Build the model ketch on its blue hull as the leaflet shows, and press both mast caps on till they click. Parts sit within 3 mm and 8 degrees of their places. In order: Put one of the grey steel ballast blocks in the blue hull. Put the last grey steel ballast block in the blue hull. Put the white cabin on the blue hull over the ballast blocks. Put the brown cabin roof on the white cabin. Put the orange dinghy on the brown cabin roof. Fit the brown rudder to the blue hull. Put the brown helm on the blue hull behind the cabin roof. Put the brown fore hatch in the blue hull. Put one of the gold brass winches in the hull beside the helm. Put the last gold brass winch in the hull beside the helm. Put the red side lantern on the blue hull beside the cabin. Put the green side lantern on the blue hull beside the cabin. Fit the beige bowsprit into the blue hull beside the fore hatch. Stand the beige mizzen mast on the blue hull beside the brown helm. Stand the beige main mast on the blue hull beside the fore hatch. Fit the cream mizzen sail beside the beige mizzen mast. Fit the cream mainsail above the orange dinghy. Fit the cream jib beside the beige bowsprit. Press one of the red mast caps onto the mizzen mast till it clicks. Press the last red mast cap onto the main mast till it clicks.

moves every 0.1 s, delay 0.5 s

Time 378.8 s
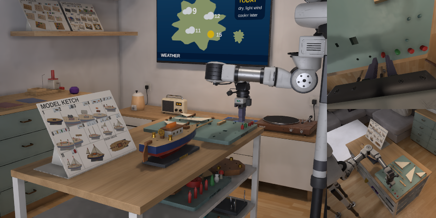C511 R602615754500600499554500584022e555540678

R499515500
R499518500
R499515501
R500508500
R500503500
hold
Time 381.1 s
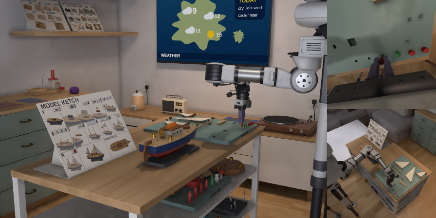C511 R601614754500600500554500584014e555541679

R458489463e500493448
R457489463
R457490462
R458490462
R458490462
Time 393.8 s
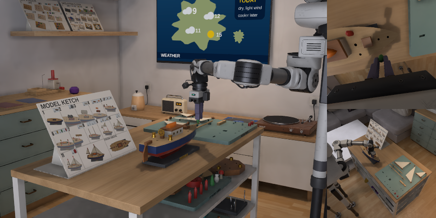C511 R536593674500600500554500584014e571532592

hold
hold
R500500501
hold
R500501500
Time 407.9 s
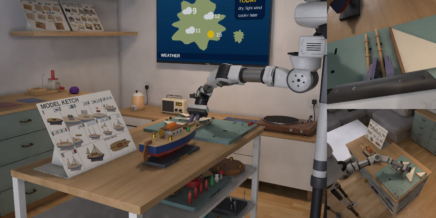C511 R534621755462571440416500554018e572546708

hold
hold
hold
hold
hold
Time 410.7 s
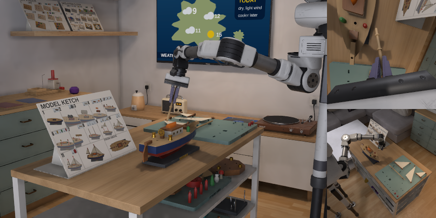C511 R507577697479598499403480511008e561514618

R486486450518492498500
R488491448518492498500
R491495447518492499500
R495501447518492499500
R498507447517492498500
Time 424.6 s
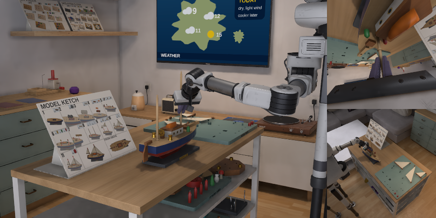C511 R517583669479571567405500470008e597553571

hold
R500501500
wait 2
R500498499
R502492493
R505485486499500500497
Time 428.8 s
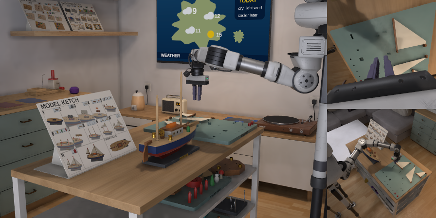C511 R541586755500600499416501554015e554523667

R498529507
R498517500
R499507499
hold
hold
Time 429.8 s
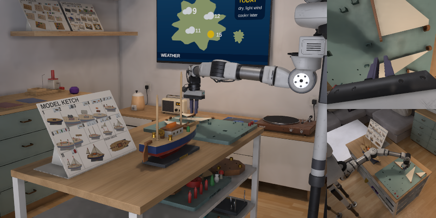C511 R540608782500600500416500554015e562539695

B521466499
B523463499
B524461499
B524460499
B524461499
B522464499
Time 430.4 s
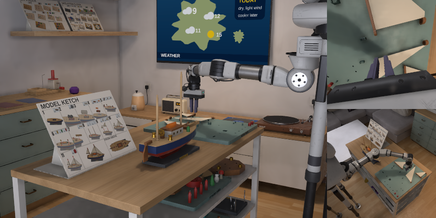C511 R540608790500600500416499554015e563539703

B519469499
B514476499
B510484499
B505492500
hold
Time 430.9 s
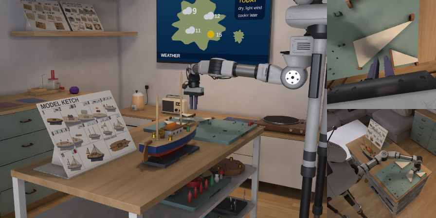C511 R542608812500600500416500554015e564539727

hold
hold
hold
hold
hold
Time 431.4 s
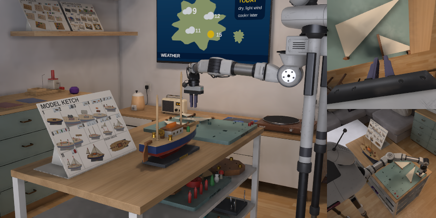C511 R543608828500600500416500554015e564539740

R499506500
R498513500
R498518500
R499518500
R499516500
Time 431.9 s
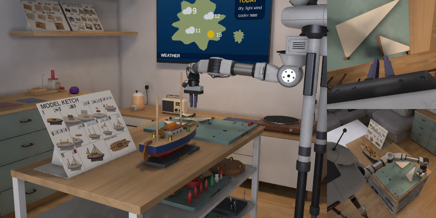C511 R543608827500600500416500554015e564539740

R499514499
R499513499
R500512500500499500500
R500507501
hold
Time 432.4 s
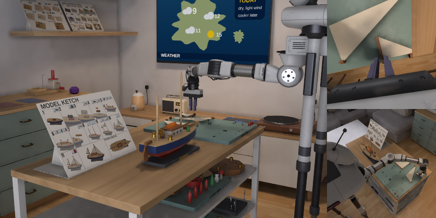C511 R542614827500600500416500554015e565542741

hold
hold
R500501499
R500501499500501500485
hold
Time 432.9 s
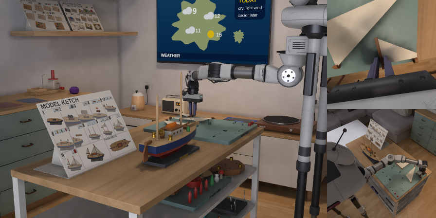C511 R542620827500600500416500554015e565545741

R500501500
hold
R501500500
R501493500
R500483500
R499467498
R498457494501500501500
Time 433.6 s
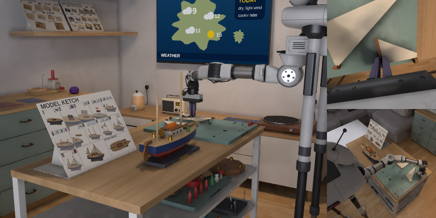C511 R542620827499600500416499554007e565545741

R495453484502500504500
R491455473504500507500
R488460462505500509500
R487465457506500510500
R487468456507500510500
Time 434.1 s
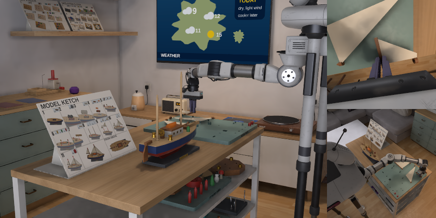C511 R542614827500600500416500554007e564542740

R486468455507500510500
R486467455506500510500
R487468455506500511500e502485442
R487467456506500511500e503496441
R486467455507500510500e506499441
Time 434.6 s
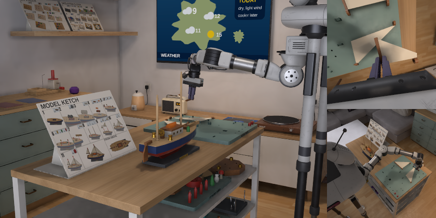C511 R538594814489599506417487554007e557525718

R486467454507499510500e508504443
R486467454506499511500e512504444
R486467455506500511500
R486467455506500510500
R487467454507500510500
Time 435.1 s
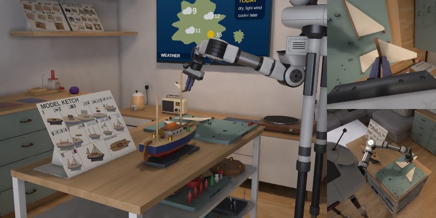C511 R530575789468593520422463551007e557515688

R487467454507500511500
R487467454506500511500
R487466455506500511500
R487467454507500511500
R487469453507500510500
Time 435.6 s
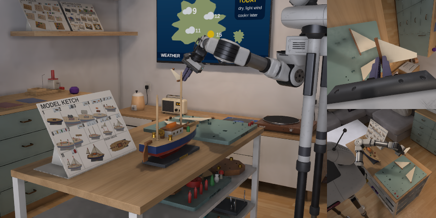C511 R523558766452582530431443545007e564516659

R487471451506500510500e535515463
R487473451506500510500e539511465
R488475449506500510500e538515469
R488478448506500510500e535524472
R487482446506500510500
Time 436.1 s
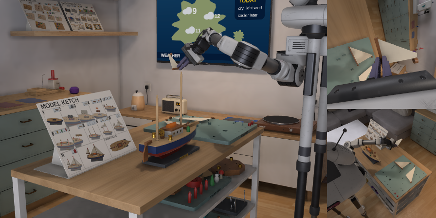C511 R517541742438567540444426537007e579519634

R487485446506500509500
R487489445506499508500
R487491445505499508500
R487495444505500508500
R488498444505500508500
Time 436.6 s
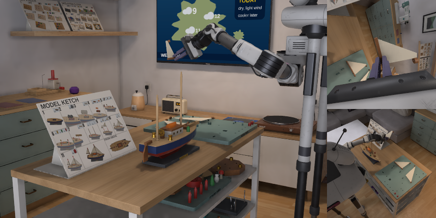C511 R510527717427550546458414528007e598528617

R488500444505500508500
R488501444504500507500
R488502444504500507500
R488503444504500507500
R489503445505500507500
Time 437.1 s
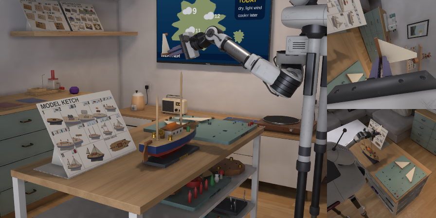C511 R503521689421534551472406519007e611545609

R489503445504500507500
R489503445504500507500
R488506445504499507500
R489515449504499506500
R490525454504500506500
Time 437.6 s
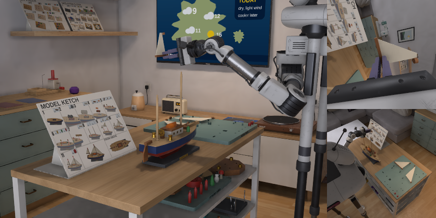C511 R497521660417519553485402511007e617562610

R493538468
R495549483501500502500
R497549493
R499543497
R500528499
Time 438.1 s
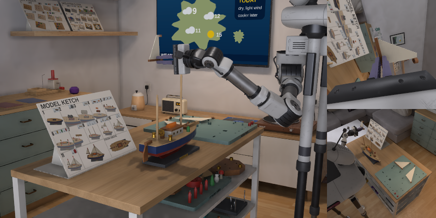C511 R491524632416505554496400503007e614573613

R500515500
R500505500
R500502500
hold
hold
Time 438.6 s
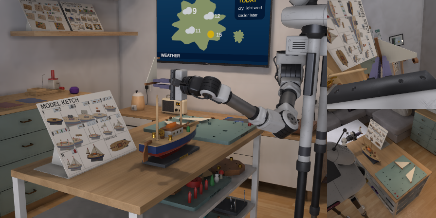C511 R488546622416500554501400501007e614586619

R499505501
R498510501501500500500
R498513501
R499510501
R499509500
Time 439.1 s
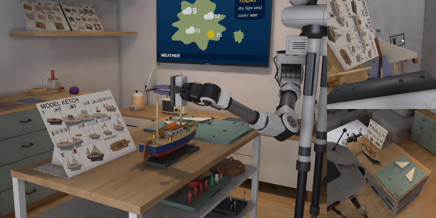C511 R488550622416500554500400501007e614588620

R500508500
R500505500
hold
hold
hold
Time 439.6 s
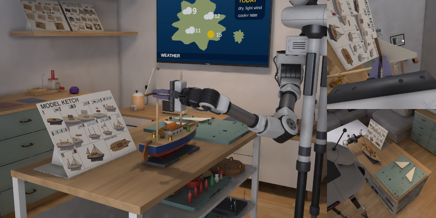C511 R488554623416500554500400500007e615590622

R500503499
R500505499499500501500
R500508499
R500510500
R500519500
R500529500
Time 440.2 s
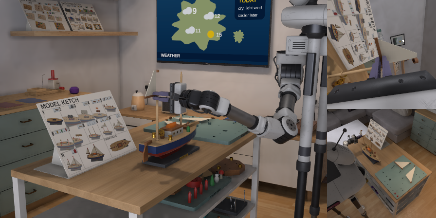C511 R488556623416500554500400500007e615591622

R500536500
R500537500
R500529500
R500520500
R500513501
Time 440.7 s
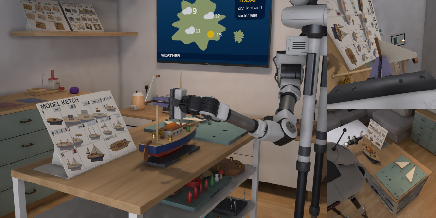C511 R488563622416499554501400501007e615594624

R500509500
R500505500
hold
hold
hold
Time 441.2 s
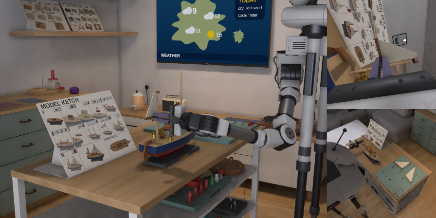C511 R488577622416499554501400501007e616600629

R500502500
R500505500501500499500
R500507500
R500507500
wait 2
R500500500
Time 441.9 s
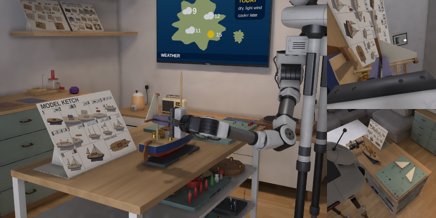C511 R488579622416499554501400501007e616601629

hold
R500501500
R499504500
R499509500
R499511500501500500500
R500512499501500499500
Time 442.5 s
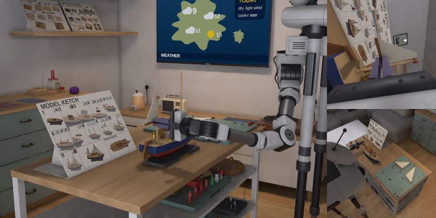C511 R488582622416500554500400500007e616602630

R500509499501500499500
R500507500
hold
R500502500
hold
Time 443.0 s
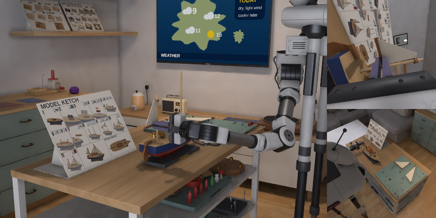C511 R487585622416499554500400499007e616603631

hold
hold
R500501500500500500510
R500501500500500500508
hold
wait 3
